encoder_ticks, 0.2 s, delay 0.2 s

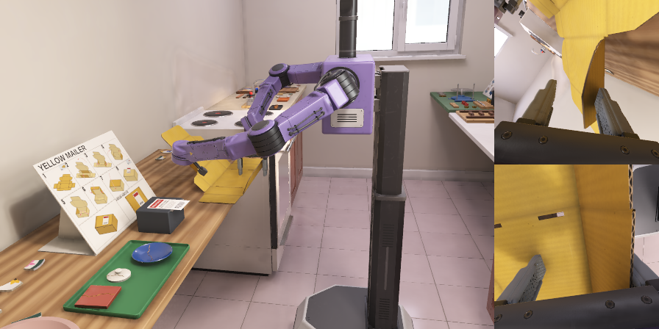R joints 89 24 62 102 -78 -73 11, 427 -53 854, 1 0 -100, -100 1 -1, 94. L joints 58 42 108 68 -15 -59 -49, 624 118 983, 22 -93 -28, 83 33 -44, 56. Torso joints 824. Base. Camera 30 1652 1439, 23 -93 -30, -97 -22 -5
3061,2318,2752,3205,1163,1216,2178,94,2708,2530,3279,2825,1873,1372,1487,56,824,0,0,2048

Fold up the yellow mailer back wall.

3081,2340,2756,3225,1201,1202,2159,94,2725,2380,3292,2561,1912,1254,1451,56,824,0,0,2048
